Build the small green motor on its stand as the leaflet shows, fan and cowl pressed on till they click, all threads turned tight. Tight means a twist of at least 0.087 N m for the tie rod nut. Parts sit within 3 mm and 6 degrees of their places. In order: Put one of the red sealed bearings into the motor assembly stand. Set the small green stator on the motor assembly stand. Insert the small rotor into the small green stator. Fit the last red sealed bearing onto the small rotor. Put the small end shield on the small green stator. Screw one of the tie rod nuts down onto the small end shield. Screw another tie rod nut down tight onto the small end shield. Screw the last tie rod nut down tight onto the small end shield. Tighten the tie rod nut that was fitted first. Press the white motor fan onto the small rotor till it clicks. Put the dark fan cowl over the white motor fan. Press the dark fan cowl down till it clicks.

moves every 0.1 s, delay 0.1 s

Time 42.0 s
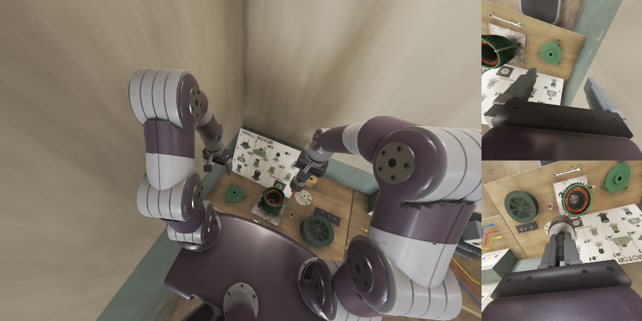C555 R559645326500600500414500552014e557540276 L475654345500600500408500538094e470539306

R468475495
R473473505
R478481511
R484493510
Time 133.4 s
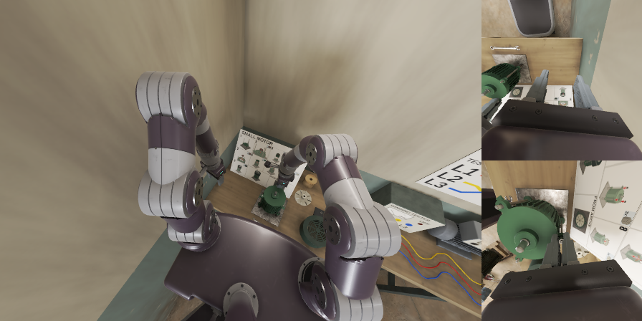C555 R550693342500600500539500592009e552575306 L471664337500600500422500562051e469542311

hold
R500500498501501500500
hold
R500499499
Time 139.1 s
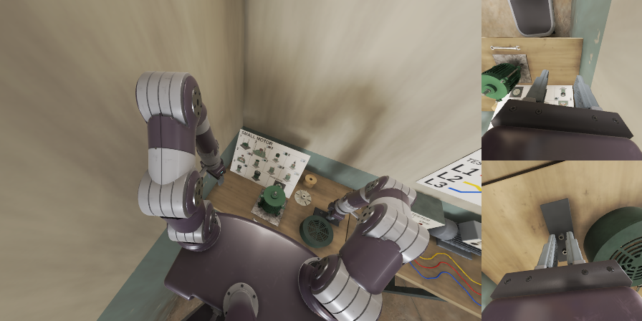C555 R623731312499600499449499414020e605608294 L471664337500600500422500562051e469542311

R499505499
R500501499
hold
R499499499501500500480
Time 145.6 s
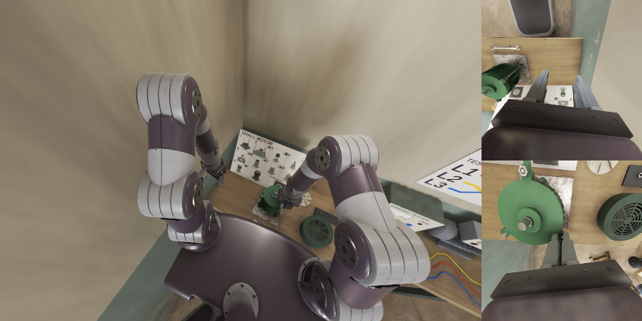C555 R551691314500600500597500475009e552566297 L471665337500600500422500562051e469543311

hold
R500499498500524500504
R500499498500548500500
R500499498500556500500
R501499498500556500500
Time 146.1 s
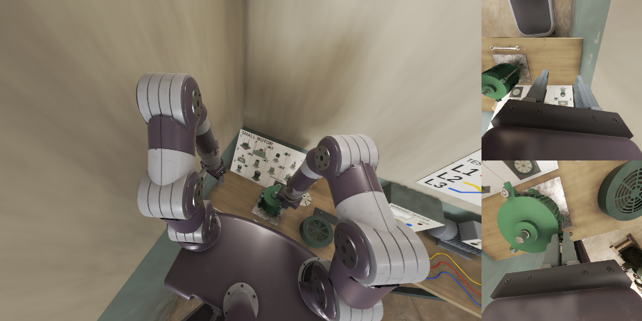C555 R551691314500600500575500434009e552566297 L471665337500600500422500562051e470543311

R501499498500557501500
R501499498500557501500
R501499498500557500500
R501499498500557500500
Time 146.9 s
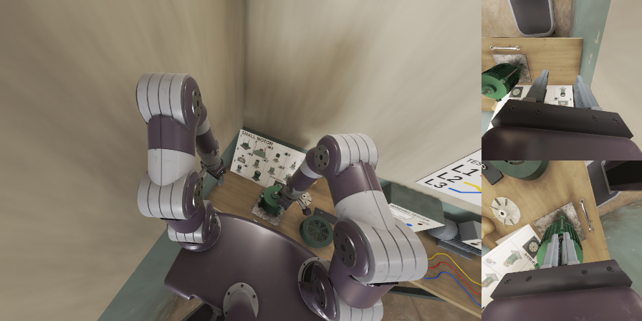C555 R551691314500600500422500437009e552566297 L471665337500600500422500562051e470543311

R501499497500557501500
R500499497500557501500
R500500497500557500500
R500500497499557500500
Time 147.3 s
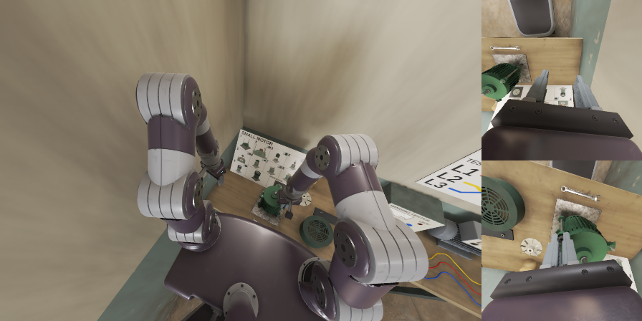C555 R551691314500600501402500519009e551566297 L471665337500600500422500562051e469543311

R500500497499557501500
R500500497500557501500e501500498
R500500497500557500500
R500500497500558500500
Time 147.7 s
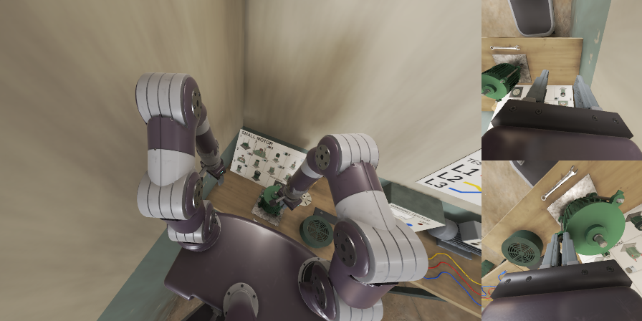C555 R551691314500600500452500587009e552565297 L471664337500600500422500562051e469542310

R499500497500557501500
R499500497500556501500
R499500498500557500500e500501499 Le500500501
R499500498499553500510
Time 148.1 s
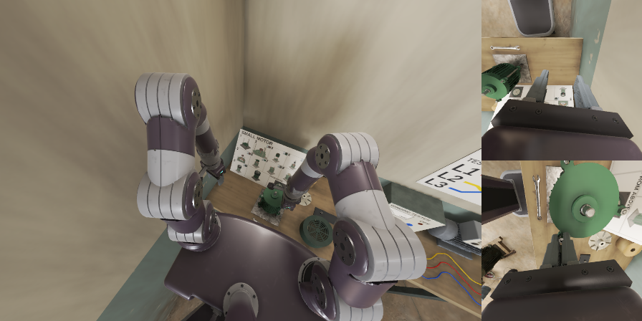C555 R551691314500600500536500593009e551565298 L471664337500600500422500562051e469542310

R499500498500532501507
R500499499500511500500
R501499499
hold
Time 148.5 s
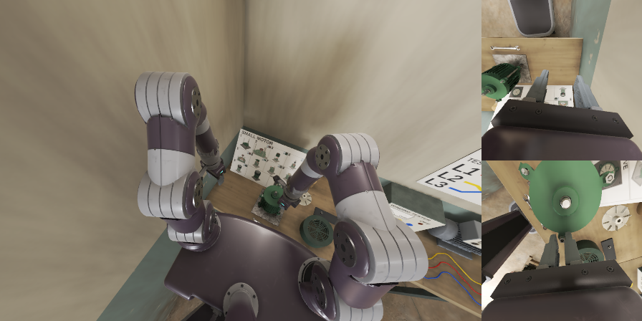C555 R551690314500600500570500571016e552565298 L471664337500600500422500562051e470542311

hold
hold
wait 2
R500499499500476500500
R500499499500451500500
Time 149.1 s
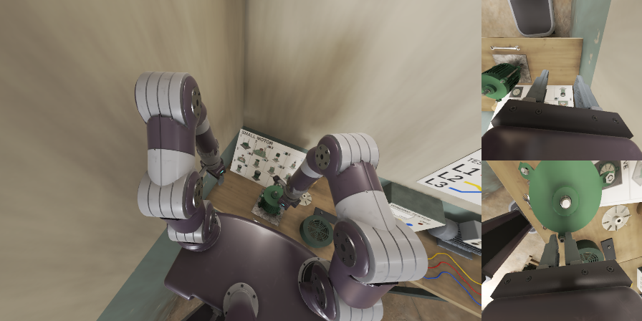C555 R551690314500600500566500575016e552565298 L471664337500600500422500562051e469542311

R500500499500443500500
R500500499500443500500
R500499499500444500500
R500499498500443500500
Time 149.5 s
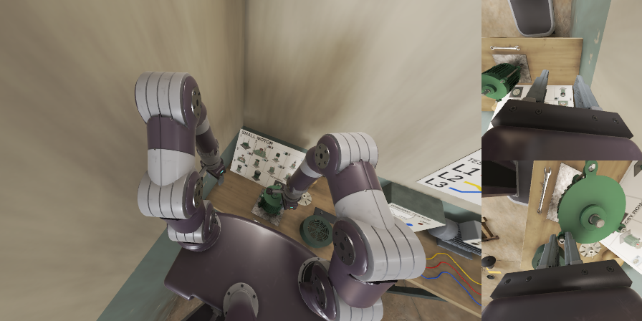C555 R551691314500600500487500599016e551565298 L471664337500600500422500562051e469542310

R501499498500443500500
R501499499500443500500
R500500499500443500500
R500500499500443500500
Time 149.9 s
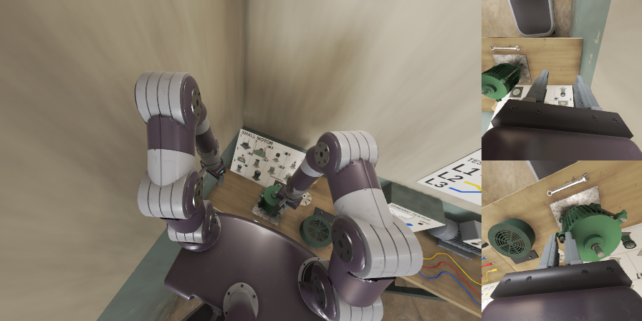C555 R551690314500600500415500553016e552565299 L471664337500600500422500562051e469542311

R500499499500443500500
R500499499500443500500
R500499498500443500500
R500499499500444500500
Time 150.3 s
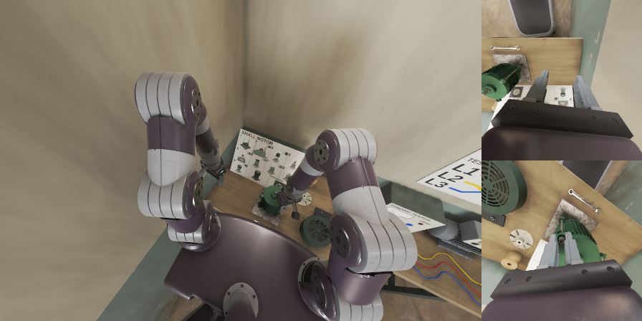C555 R551690314500600500405500469016e551565300 L471664337500600500422500562051e469542310

R501500499500443500500
R501500499500443500500
R500499498500443500500
R500499499500443500500
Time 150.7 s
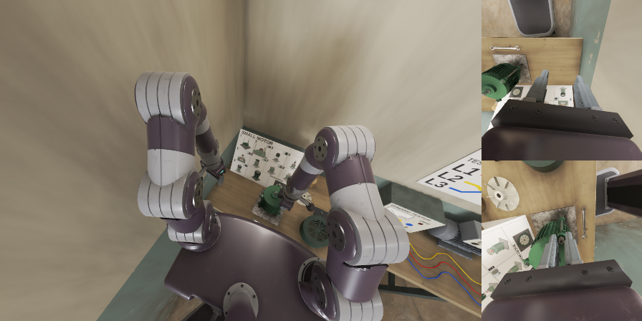C555 R551691314500600500462500407016e551564302 L471664337500600500422500562051e469542310

R500499499500443500500
R500499499500444500500
R500499499500444501500
R500499499500443501500
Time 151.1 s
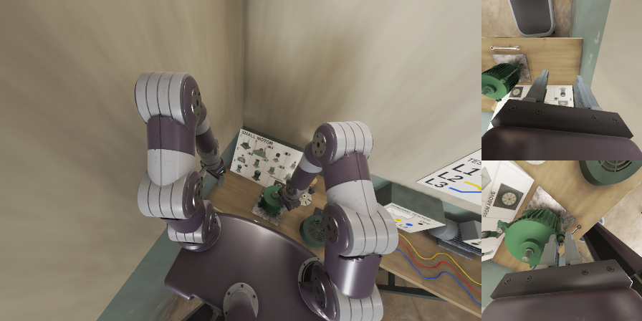C555 R551690314500600500547500412016e551564304 L471664337500600500422500562051e469542310

R500499499500444500500
R501499499501449500500
R501499499501468500500
R500499499500489500492e500500500
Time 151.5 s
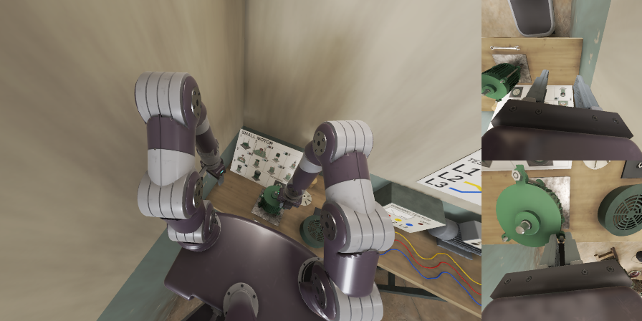C555 R551690314499600500596501472016e552564305 L471664337500600500422500562051e469542310

Re501506469
Re501507468
Re501506467
R501500499500505500500e500500499
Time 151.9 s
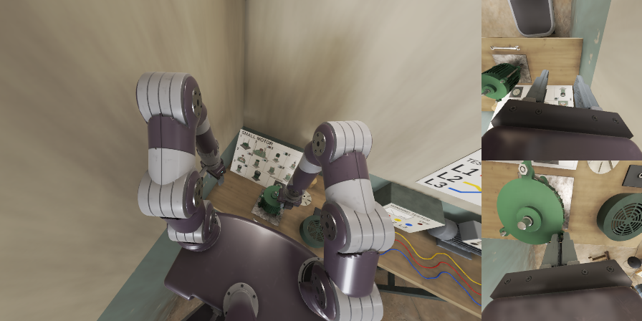C555 R551691314499600500597501476009e552564305 L471664337500600500422500562051e470543311

R501500499500525500500e500500499
R501500499500546500500e500500499
R501500499500555500500
R501500499500557500500
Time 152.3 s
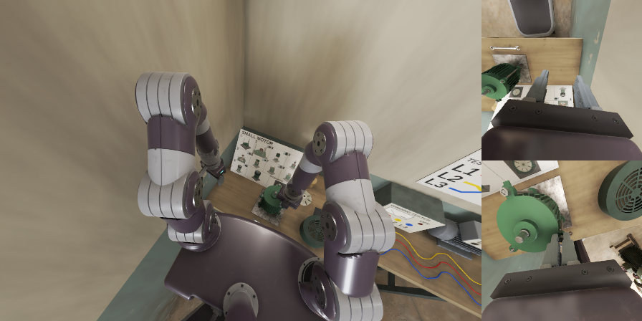C555 R551691314499600500576501435009e552564305 L472664337500600500422500562051e470542311

R501500499500558500500
R502500499500557500500
R502500498500557500500
R502500498499557500500
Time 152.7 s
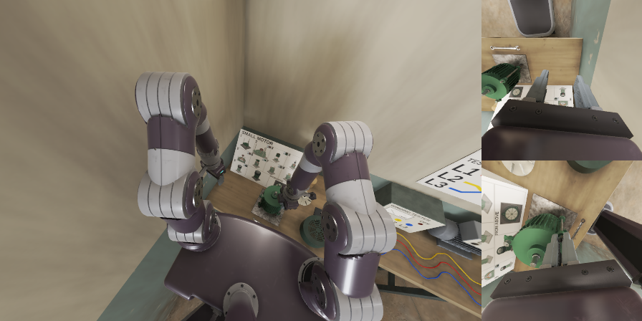C555 R551691314500600501488501401009e552564305 L472664337500600500422500562051e470542311

R502500498499557500500
R502500497500558500500
R502500497500557500500
R501500497499557500500
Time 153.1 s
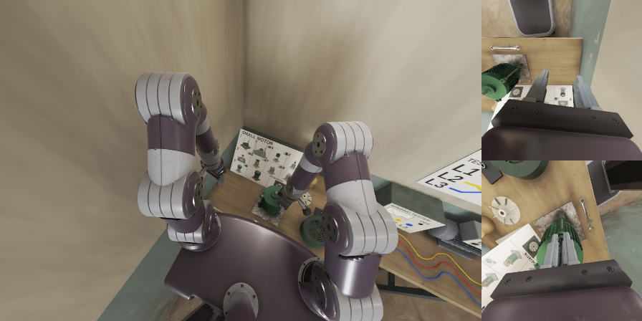C555 R551691314500600501422501437009e551564304 L472664337500600500422500562051e470542310

R501500496499557500500
R501500496500557500500
R500500496500557500500
R500500496500557501500
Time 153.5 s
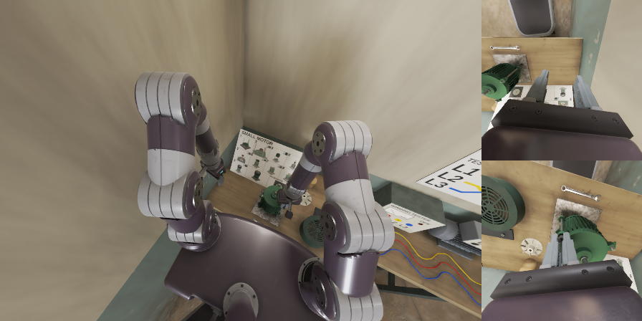C555 R551691314501600501402501519009e551564305 L471664337500600500422500562051e469542310

R500500496499557501500e501501499
R500500496499557501500e501501502
R499500496499557501500e500501501
R499500497500558501500e499500501
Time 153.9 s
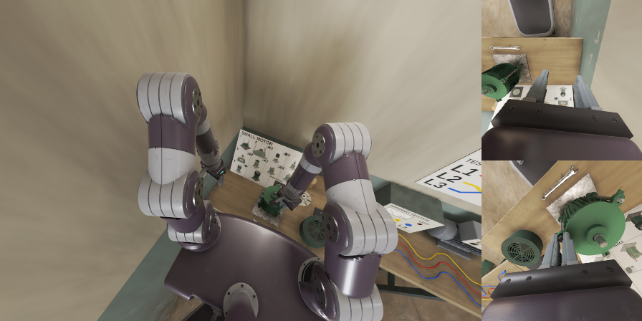C555 R551692314500600500452500587009e551565305 L471665337500600500422500562051e469543311

R499500497500557501500e500501501
R499500497500556501500e500501501
R499500498500557501500e500501501
R499500498500553501507e500501501
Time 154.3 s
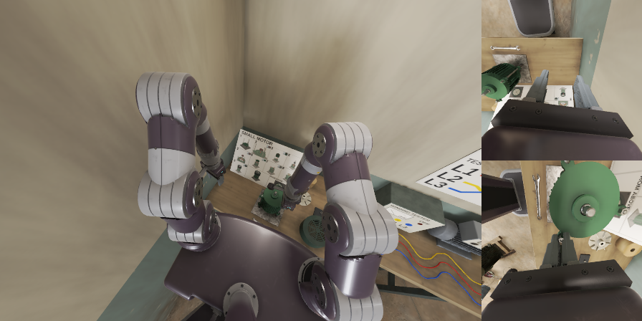C555 R551691314500600500536500593009e551565305 L471664337500600500422500562051e469543311

R499500498500532500500e499501501
R499500499500511500500e501506474
Re501506474
Re502506473
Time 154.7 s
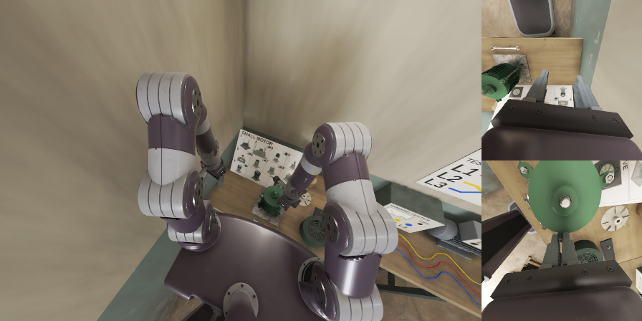C555 R551691314501600500569500572016e551565305 L471665337500600500422500562051e469543311

Re502506473
Re502505473
Re502505473
Re502505473
Re502505473
Re502505473
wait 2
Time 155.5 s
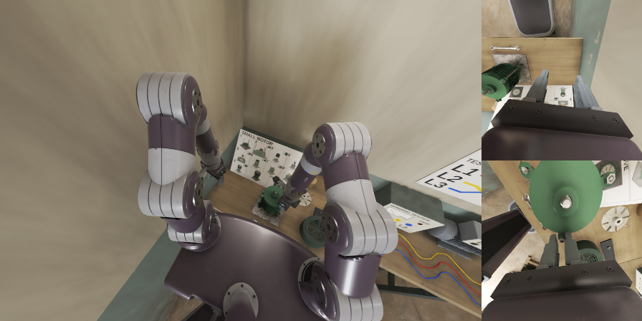C555 R551691314500600500569500572016e551565305 L471665337500600500422500562051e470543311

R500499498500476500500
R500499498500452500500
R500500499500444500500
R500500499500444500500
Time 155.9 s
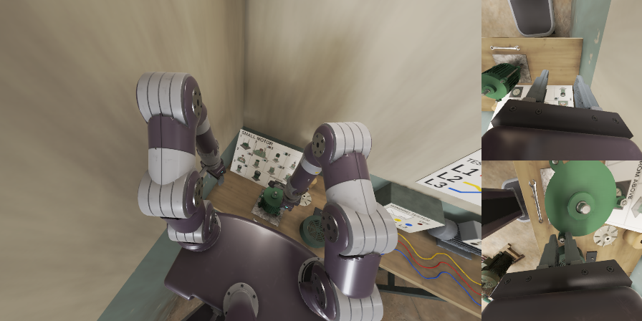C555 R551691314500600500529500596016e551565305 L471665337500600500422500562051e470543311

R500499499500443500500
R501499498500444500500
R501499498500444500500
R500499499500444500500
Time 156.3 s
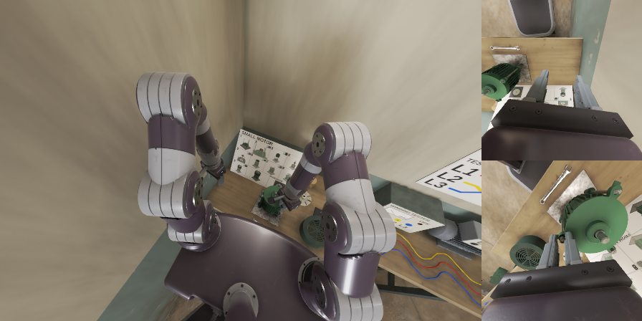C555 R551691314500600500445501584016e551565305 L471665337500600500422500562051e470543311

R500500498500444500500
R500500498500443500500
R500499499501444500500
R500499499501444500500
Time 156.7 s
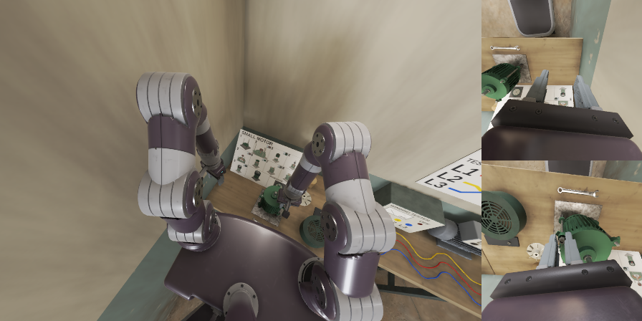C555 R551691314500600500401500512016e551565305 L471665337500600500422500562051e470543311

R501500498500444500500
R501500498500444500500
R500500499500444500500
R500499498500444500500
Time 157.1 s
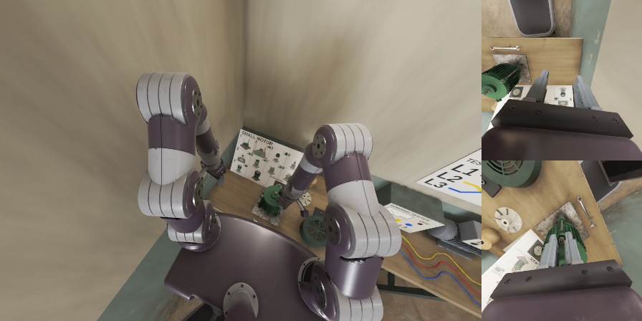C555 R551691314500600500427500431016e552565304 L471665337500600500422500562051e469543311

R500499498500444500500
R500499499500444500500
R500499500500444500500
R501499499500444500500
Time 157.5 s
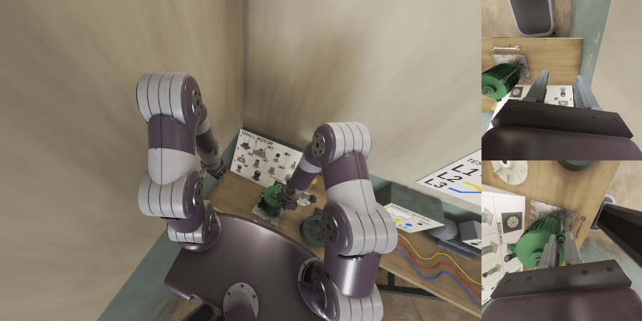C555 R551691314500600500505500400016e551565305 L471665337500600500422500562051e470543311

R501499499500444500500
R500499499500444500500
R500499499500444500500
R500499499500448500500
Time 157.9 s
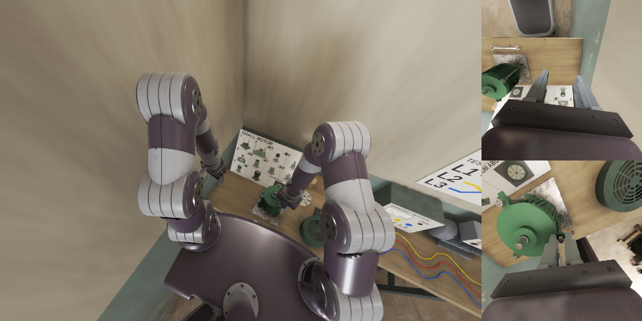C555 R551691314500600499580499440016e551565305 L471665337500600500422500562051e469543311

R500500499500469500500
R500500499500490500492
hold
hold
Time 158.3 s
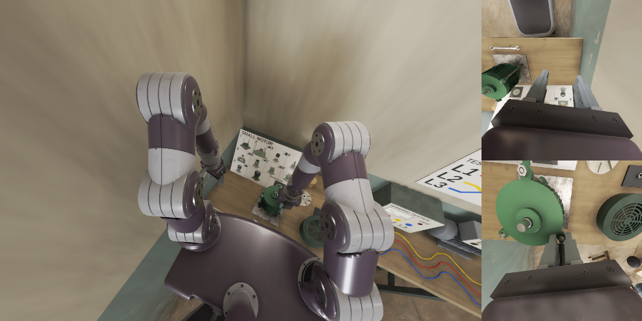C555 R551692314500600499597500476009e551565306 L471665337500600500422500562051e470543311

R501499498
R501499498501504500500
R501499498501524500500
R501499498500546500500
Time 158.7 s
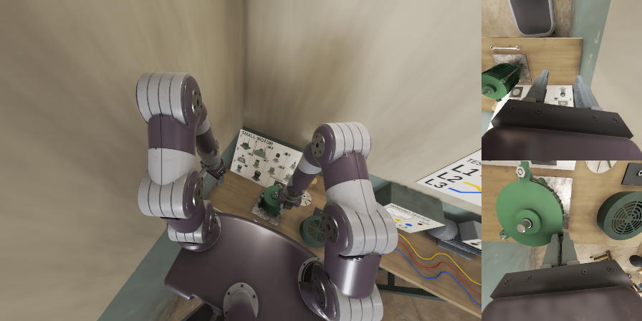C555 R551692314500600500595500468009e551565305 L472665337500600500422500562051e470543311

R501499498500556500500
R501499498500557500500
R501499498500557500500
R501499498500557500500
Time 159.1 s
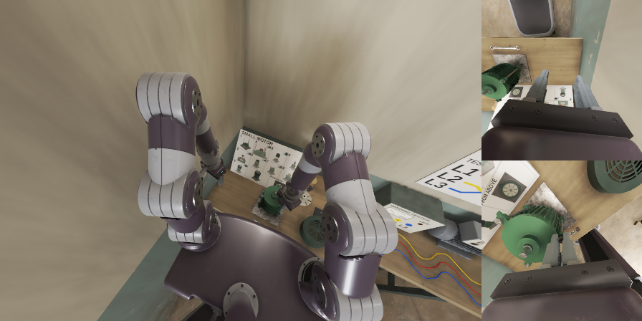C555 R551692314500600500541500409009e551565305 L471665337500600500422500562051e470543311

R501499498500557500500
R501499498500555500500
R501499498500555500500
R501499497500557500500
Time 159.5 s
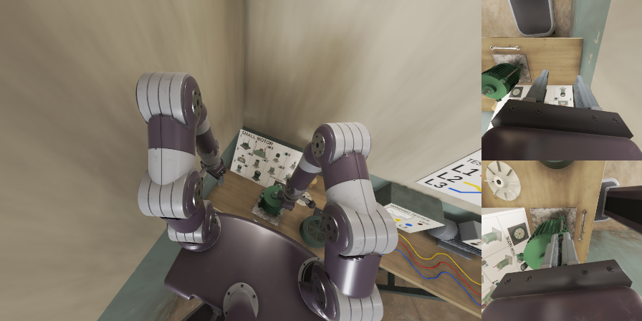C555 R551692314500600500458500409009e551565305 L471665337500600500422500562051e470543311

R501499497500558500500
R500499497500557500500
R500499497500557500500
R500499497499557500500
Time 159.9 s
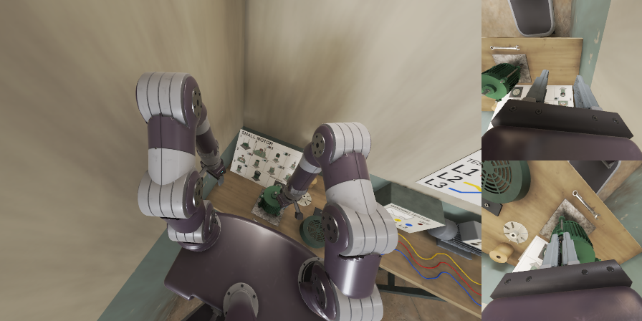C555 R551692314500600501404500474009e551565305 L471665337500600500422500562051e469543311

R500499497499558501500
R500499497500558501500
R500499497500557500500
R500499498500556500500
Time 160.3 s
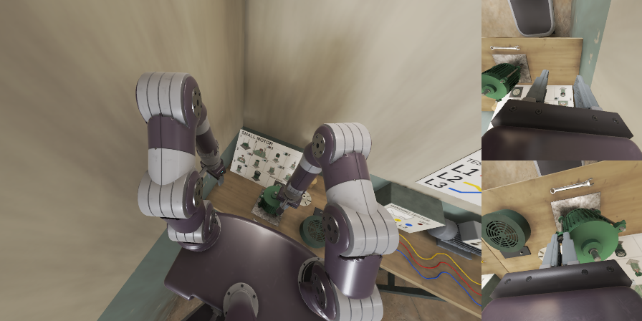C555 R551692314500600500418500557009e551565305 L471665337500600500422500562051e469543311

R499499498500557501500
R499499498500557501500
R499499498500557501500
R499499498500557500500
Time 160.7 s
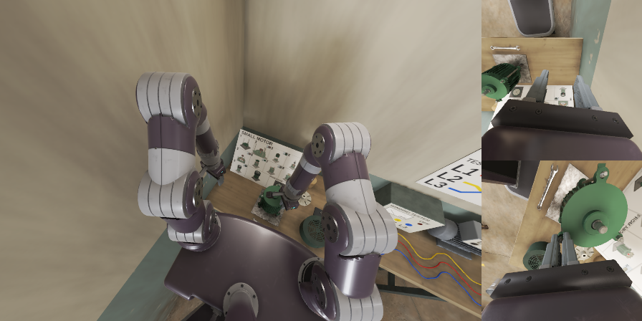C555 R551692314500600500491500600009e551565305 L471664337500600500422500562051e469543311

R499499498500557500500
R499499498500554501507
R499499499500535501500
R500499499500513500500
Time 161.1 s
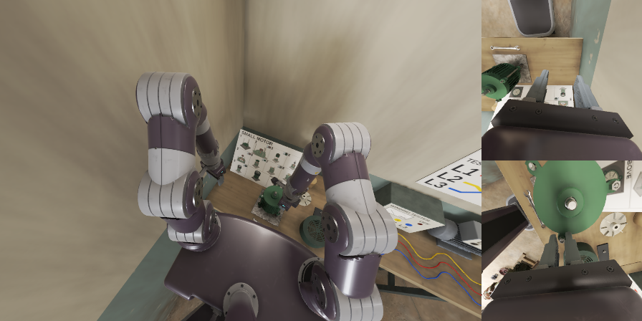C555 R551692314500600500568500573016e551565305 L471664337500600500422500562051e469543311

hold
hold
hold
hold
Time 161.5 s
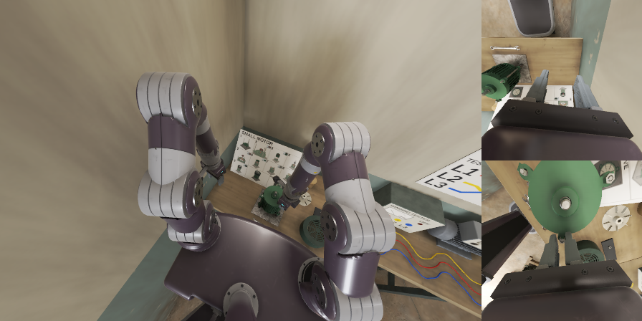C555 R551692314500600499570500571016e551565305 L471665337500600500422500562051e470543311

R500499499500475500500
R500500499500451500500
R500500498500444500500
R500499498500443500500
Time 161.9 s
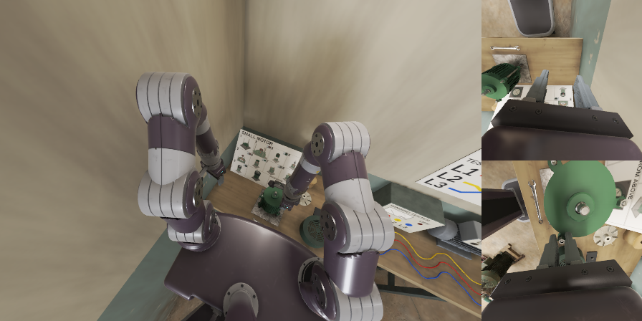C555 R551692314500600499519501598016e551565306 L471665337500600500422500562051e470543311

R500499499501443500500
R501500498501444500500
R501499498500444500500
R500499498500444500500
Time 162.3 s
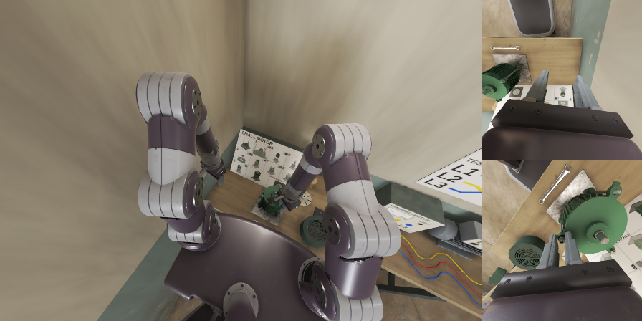C555 R551692314500600501445500584016e551565304 L471665337500600500422500562051e470543311

R500500499500444499500
R501500499500444499500
R500500498500444500500
R500499498500445500500
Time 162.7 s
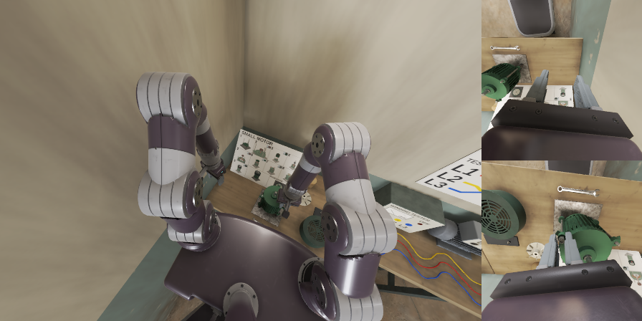C555 R551692314500600500401500512016e551565305 L471665337500600500422500562051e470543311

R500499498500445500500
R501500498500445500500
R501500499500445500500
R500499499500445500500
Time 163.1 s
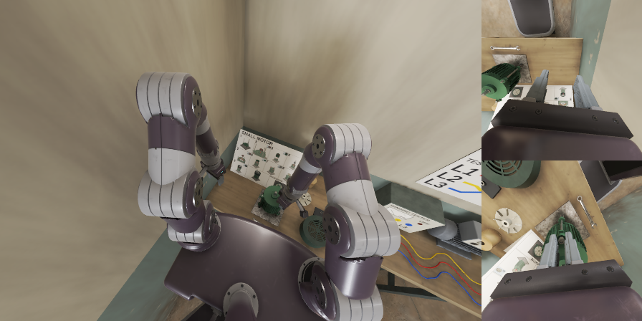C555 R551692314500600500426500433016e551565305 L471665337500600500422500562051e470543311

R500499499500444500500
R500499499500444500500
R501499499500444500500
R501499500501444500500
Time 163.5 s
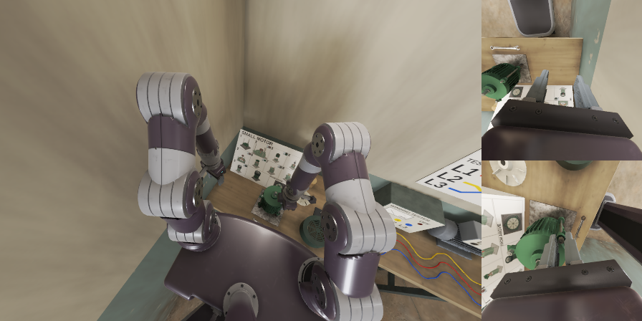C555 R551692314500600500503500400016e551565305 L471665337500600500422500562051e470543311

R500499499500444500500
R500499499500443499500
R500499499500444500500
R500499499500447500500
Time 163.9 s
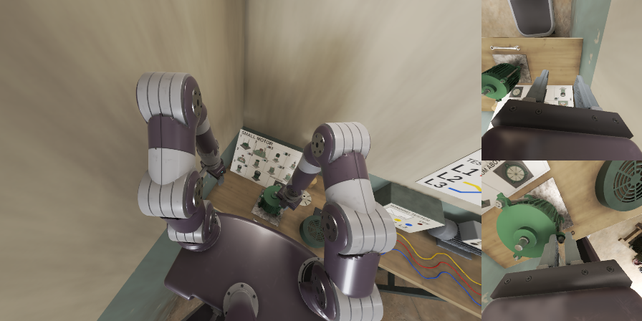C555 R551692314500600500579500438016e551565305 L471665337500600500422500562051e470543311

R501499499500465500500
R501499499501488500492
hold
R501500498500503500500
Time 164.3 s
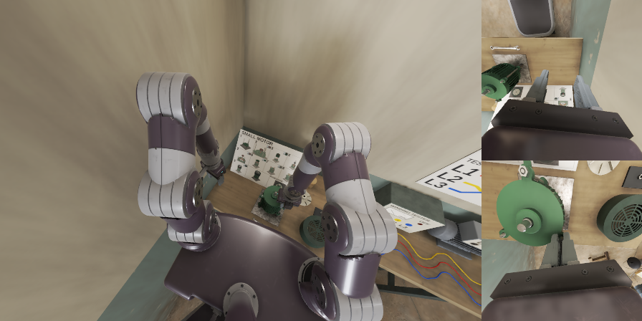C555 R551692314500600500597500476009e552565305 L472665337500600500422500562051e470543311

R501500498500523500500
R501500498500545500500
R501500498500555500500
R501500498500558500500
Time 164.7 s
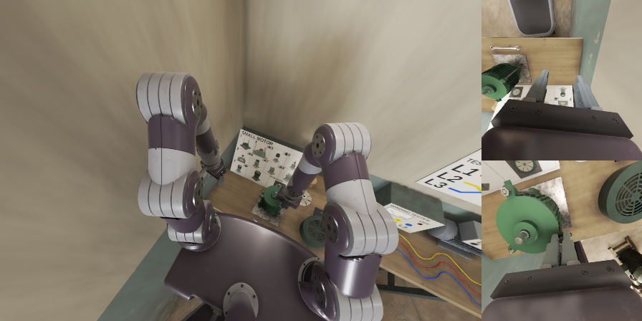C555 R551692314500600500577500437009e552565305 L472665337500600500422500562051e470543311

R500500498500558501500
R500500498500557501500
R500500498500556500500
R500500498500556500500
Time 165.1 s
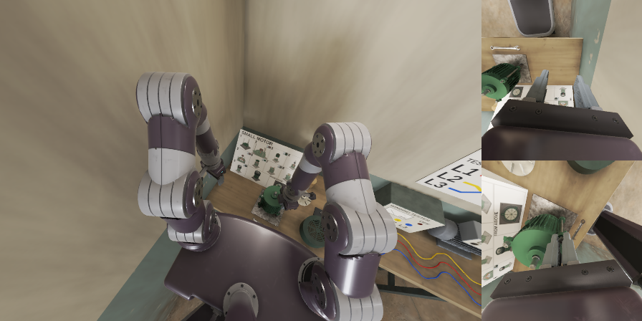C555 R551692314499600500500500400009e551565305 L471665337500600500422500562051e469543311

R500500498500556500500
R500500498500556500500
R500500498500556501500
R500500498500556501500
